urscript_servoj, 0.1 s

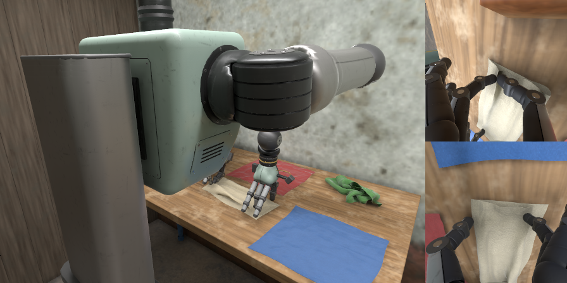R joints 96 10 -123 103 -57 -1 0, 439 -31 18, -1 0 -100, -100 -1 1, 82, tips 0 -47 145, 23 103 129, 0 53 146, -23 103 129. L joints 95 25 -129 88 -68 32 -30, 423 202 28, -50 0 -87, 87 2 -50, 0, tips 0 10 143, 23 -77 145, 0 -6 144, -23 -77 145. Torso joints 787. Base. Camera -287 -435 520, 71 63 -32, 66 -75 -2
servoj([1.6700, 0.1742, -2.1442, 1.7948, -1.0032, -0.0123, 0.0050]) # right
rq_move(89) # right
set_thumb([0.000, -0.047, 0.145]) # right
set_index([0.023, 0.103, 0.129]) # right
set_middle([0.000, 0.053, 0.146]) # right
set_ring([-0.023, 0.103, 0.129]) # right
servoj([1.6567, 0.4335, -2.2514, 1.5377, -1.1922, 0.5521, -0.5301]) # left
rq_move(255) # left
set_thumb([0.000, 0.010, 0.143]) # left
set_index([0.023, -0.077, 0.145]) # left
set_middle([0.000, -0.006, 0.144]) # left
set_ring([-0.023, -0.077, 0.145]) # left
set_torso([0.787])
set_base([0.000, 0.000, 0.0000])

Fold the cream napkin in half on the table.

servoj([1.6670, 0.1723, -2.1459, 1.7989, -1.0021, -0.0221, 0.0097]) # right
rq_move(76) # right
set_thumb([0.000, -0.050, 0.145]) # right
set_middle([0.000, 0.055, 0.146]) # right
set_ring([-0.023, 0.102, 0.130]) # right
set_thumb([0.000, -0.005, 0.135]) # left
set_index([0.023, -0.078, 0.145]) # left
set_middle([0.000, 0.017, 0.130]) # left
